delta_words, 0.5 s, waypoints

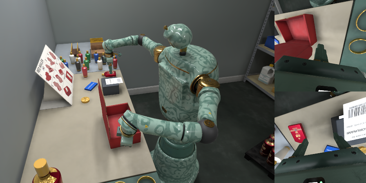R -214 759 1453, 0 100 0, 19 0 -98, 86. L -49 700 645, -13 91 40, -7 40 -91, 0. Base. Camera 875, 0 56 83, 100 -1 0

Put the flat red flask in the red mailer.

R left 22 down 41 away 114 cw 2 L right 0 tipaway 0 open 1 B500500500
